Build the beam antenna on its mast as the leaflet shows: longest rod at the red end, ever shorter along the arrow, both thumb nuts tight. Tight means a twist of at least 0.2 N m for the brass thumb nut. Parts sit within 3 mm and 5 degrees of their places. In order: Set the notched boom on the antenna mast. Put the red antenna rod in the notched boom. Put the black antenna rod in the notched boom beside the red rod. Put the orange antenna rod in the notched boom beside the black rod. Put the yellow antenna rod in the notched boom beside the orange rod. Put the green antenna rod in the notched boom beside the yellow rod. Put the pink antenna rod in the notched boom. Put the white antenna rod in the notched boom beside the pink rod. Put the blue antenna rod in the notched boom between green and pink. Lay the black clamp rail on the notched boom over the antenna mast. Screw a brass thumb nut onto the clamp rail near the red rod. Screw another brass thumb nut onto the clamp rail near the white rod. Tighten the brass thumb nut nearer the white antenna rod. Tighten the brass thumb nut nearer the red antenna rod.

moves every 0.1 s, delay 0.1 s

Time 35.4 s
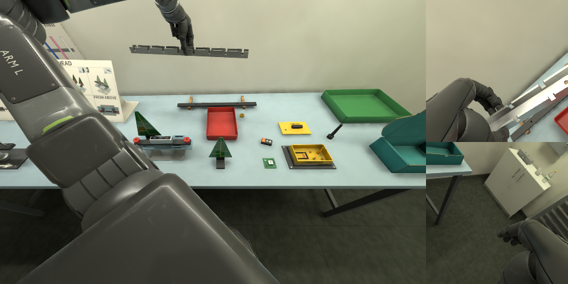C552 R634570191500600501592500539096t515488623i521606624m504606625r487607622l472604602e564526119 L471549402500600501484501401021t515471624i524436625m507435625r490457556l478458550e413507324 E545550

B456540511
B453542512
B450545513
B449547514
B447548514
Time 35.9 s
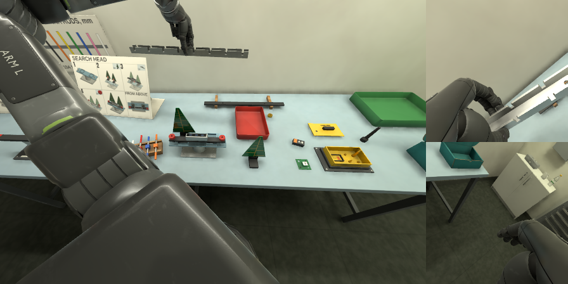C552 R634570191500600501592500539096t515488623i521606624m504606625r487607622l472604602e566526119 L471549402500600501484501401021t515471624i524436625m507435625r490457556l478458550e415507324 E545550

B445550514
B444550514
B442552515
B443551515
B442552515
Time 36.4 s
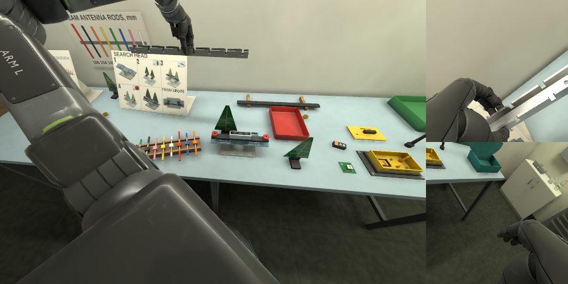C552 R634570191500600501592500539096t515488623i521606624m504606625r487607622l472604602e566526119 L471549402500600501484501401021t515471624i524436625m507435625r490457556l478458550e415507324 E545550

B442552515
Lt503480494 B443552515
B444550515
B445549514
B448547514
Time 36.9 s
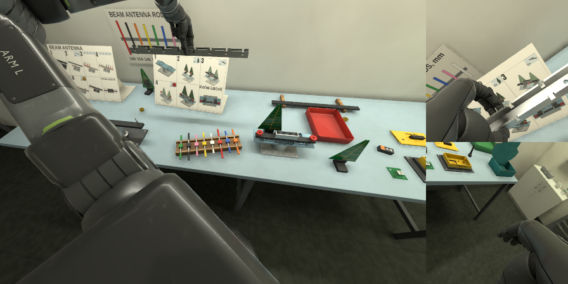C552 R634570191500600501592499539096t515488623i521606624m504606625r487607622l472604602e566526119 L472549402500600500484500401021t516471624i524436625m507436625r490457556l478458550e416507324 E545550

B450546513
B452543513
B455541511
B458538511
B462535510
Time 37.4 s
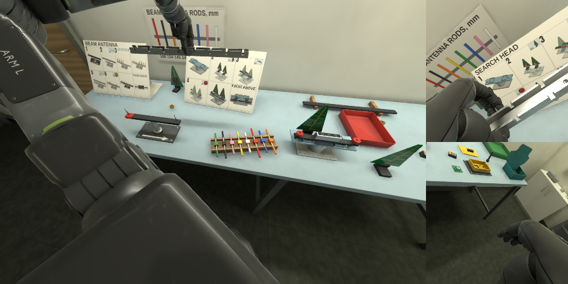C552 R634570191500600501592499538096t515488623i521606624m504606625r487607622l472604602e566526119 L472549402500600501484501401021t516471624i524436625m507436625r490457556l478458550e415507324 E545550

B465531509
B469528508
B473525507
B477521506
B481517505
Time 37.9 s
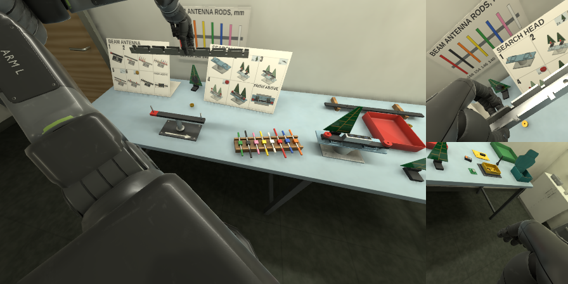C552 R634570191500600501592499538096t515488623i521606624m504606625r487607622l472604602e565526119 L472549402500600501484501401021t516471624i524436625m507436625r490457556l478458550e414507324 E545550

B486513504
B491509503
B495505501
hold
hold
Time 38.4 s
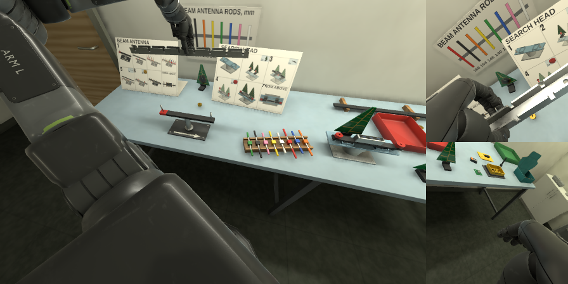C552 R634570191500600501592499539096t515488623i521606624m504606625r487607622l472604602e564526119 L472549402500600501484501401021t516471624i524436625m507436625r490457556l478458550e412507323 E545550

hold
hold
hold
hold
hold
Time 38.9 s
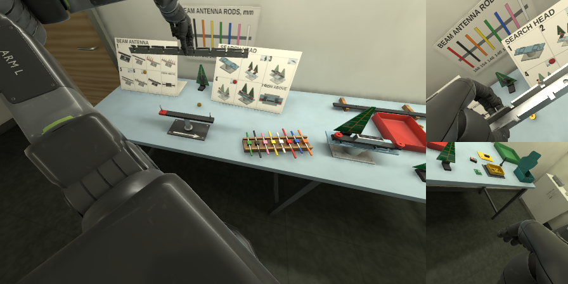C552 R634570191500600501592500539096t515488623i521606624m504606625r487607622l472604602e563526119 L471549402500600501484501401021t516471624i524436625m507436625r490457556l478458550e411507323 E545550

hold
hold
hold
hold
L501491500
L501485500
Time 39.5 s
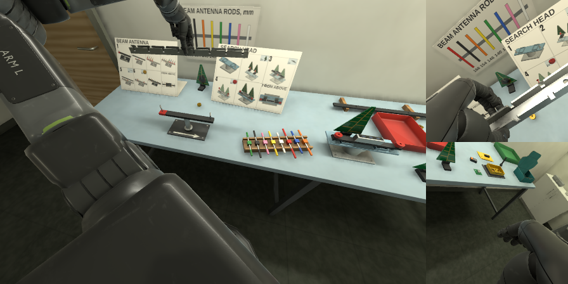C552 R634570191500600501592500539096t515488623i521606624m504606625r487607622l472604602e563526119 L471549402500600501484501401021t516471624i524436625m507436625r490457556l478458550e411507323 E545550

L501482499
L501486497
L500496495501501500500
L498506492
L496518488501501500500
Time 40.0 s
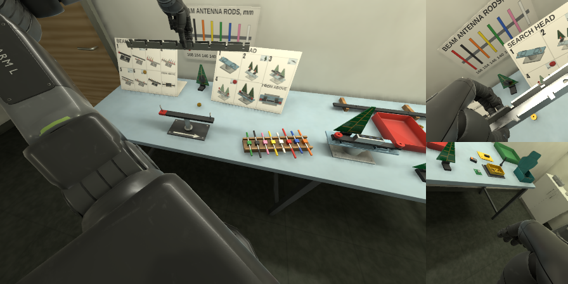C552 R634570191500600501592500539096t515488623i521606624m504606625r487607622l472604602e563526119 L471544401500600501483501401021t516471624i524436625m507436625r490457556l478458550e411505322 E545550

L495525485502501500500t501480494m499509497
L494533480502502500500e477518489
L494539476502503499500e476517484
L493545473503503499500e477513480
L492547471503503499500e480507477
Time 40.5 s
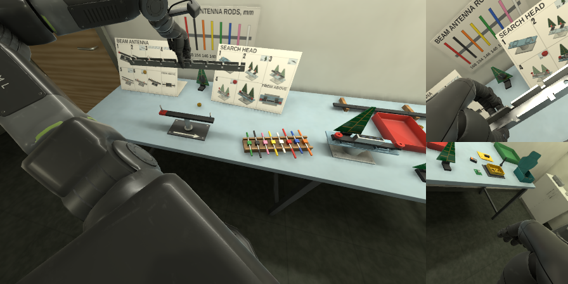C552 R634570191500600501592500538096t515488623i521606624m504606625r487607622l472604602e563526119 L468559392501600505480505402021t515471624i524436625m506435625r490457556l478458550e402512318 E545550

L491545472503502500500
L492542474502502500500
L493538477502502500500
L495534480502502500500
L496530487
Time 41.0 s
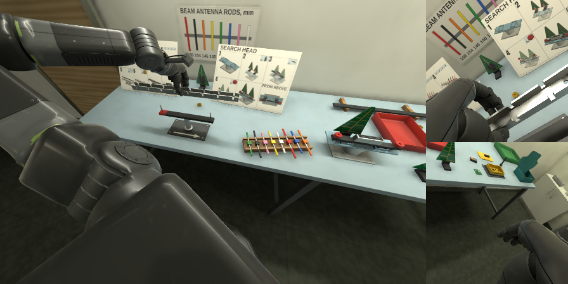C552 R634570191500600501592500539096t515488623i521606624m504606625r487607622l472604602e563526119 L464579380502600510477510403021t515471624i524436625m506435625r490457556l478458550e395514309 E545550

L499526493
L500522499
L501517500500500500500
L501510500
L501503500
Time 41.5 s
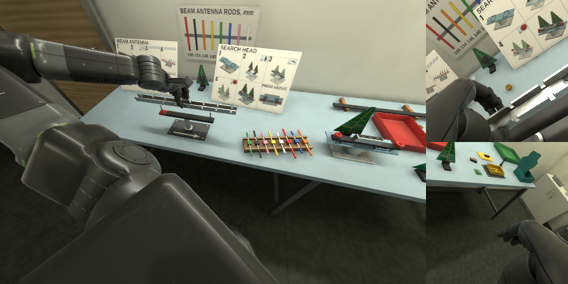C552 R634570191500600501592500539096t515488623i521606624m504606625r487607622l472604602e563526119 L463591377502599511476511403021t515471624i524436625m506435625r490457556l478458550e394517309 E545550

hold
hold
hold
hold
hold
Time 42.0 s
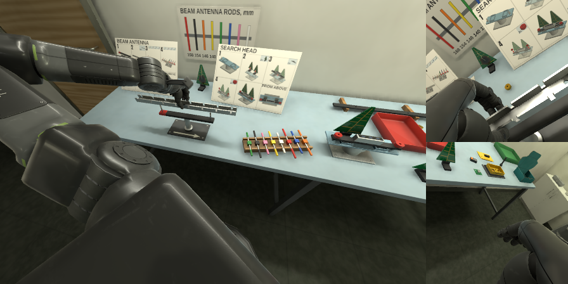C552 R634570191500600501592500539096t515488623i521606624m504606625r487607622l472604602e563526119 L463591377502599511476511403021t515471624i524436625m506435625r490457556l478458550e394518309 E545550

L500499501
L499499500
hold
hold
L501498501
hold
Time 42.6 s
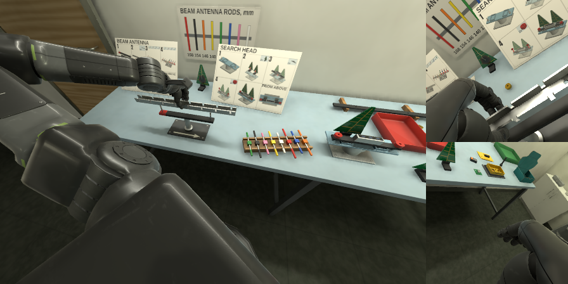C552 R634570191500600501592500539096t515488623i521606624m504606625r487607622l472604602e563526119 L463591377502599511476511403021t515471624i524436625m506435625r490457556l478458550e393517309 E545550

L502500501
L502502501
L502504501500500501500
L502505502500499501500
L502504502
hold
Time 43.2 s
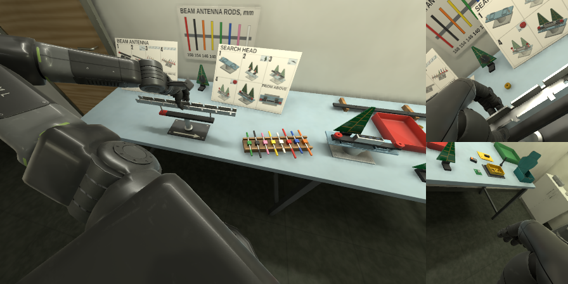C552 R634570191500600501592500539096t515488623i521606624m504606625r487607622l472604602e563526119 L463593377502599511477511403021t515471624i524436625m506435625r490457556l478458550e394519310 E545550

L501499500500500501500
L501499500
hold
hold
L501501500
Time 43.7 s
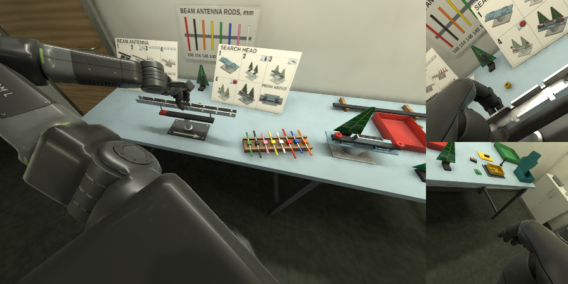C552 R634570191500600501592500539096t515488623i521606624m504606625r487607622l472604602e563526119 L463593378501599511477511403021t515471624i524436625m506435625r490457556l478458550e394519311 E545550

L501503500
L501505500501500500500
L501505500
L501505500
hold
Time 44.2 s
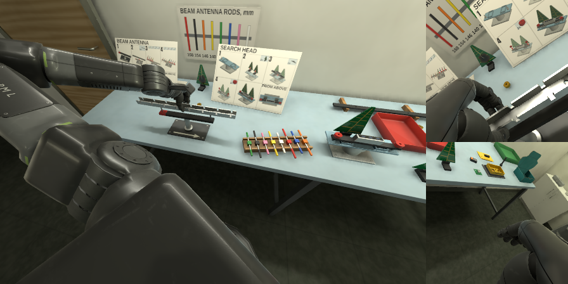C552 R634570191500600501592500539096t515488623i521606624m504606625r487607622l472604602e563526119 L463596377501599512477512403021t515471624i524436625m506435625r490457556l478458550e394520312 E545550

hold
hold
L501500500
L501502500
L501505500499500501500
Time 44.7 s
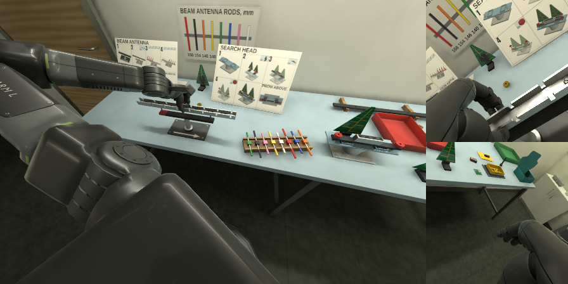C552 R634570191500600501592500539096t515488623i521606624m504606625r487607622l472604602e563526119 L463596377501599512477512403021t515471624i524436625m506435625r490457556l478458550e394521312 E545550

L500506500
L500506500
L501505500
L501505500
L501505500
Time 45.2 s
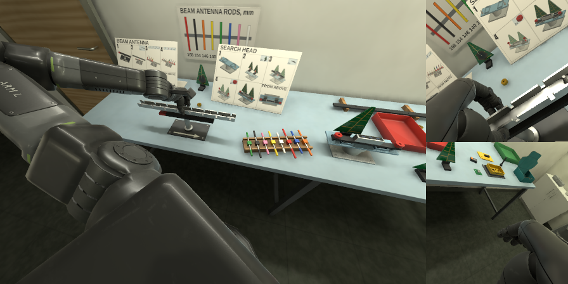C552 R634570191500600501592500539096t515488623i521606624m504606625r487607622l472604602e563526119 L463599377500599511477511403021t515471624i524436625m506435625r490457556l478458550e394522313 E545550

L501505501498500500500
L501506502495500501500
L501506503493500502500
L502505503493500502500
L502505503494500502500
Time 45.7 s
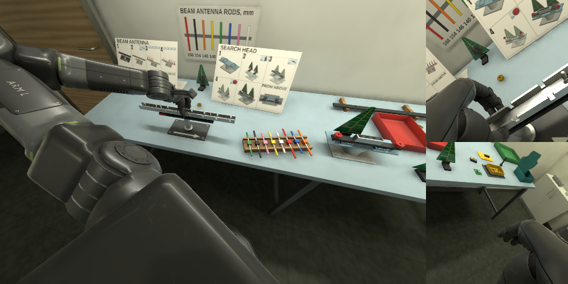C552 R634570191500600501592500539096t515488623i521606624m504606625r487607622l472604602e563526119 L463603378499600505477504403021t515471624i524436625m506435625r490457556l478458550e395523316 E545550

L502504502t503480494m499510496
L501504501
hold
hold
hold
Lt502483495i499508498m500508497
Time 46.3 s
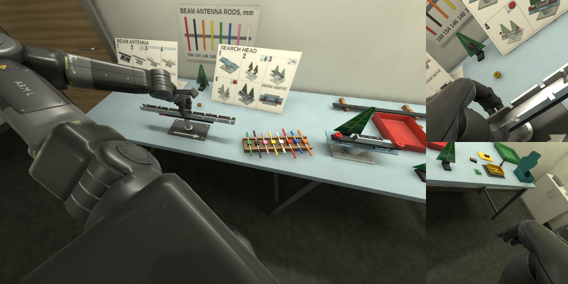C552 R634570191500600501592500539096t515488623i521606624m504606625r487607622l472604602e563526119 L463605378498600501477500403022t515472624i524435625m506435625r490457556l478458550e396524318 E545550

L500501501t501493498i499503499m500504499
Lt500501500i500499500m500499500
L500500501t500501500i500499500
L501492500t500501500i500498500m500498500
L501482500t500502500i500498500m500498500
L501476500t500503500i500497500m500497500
L501478500i500498500
L501486500r500501502l500501501
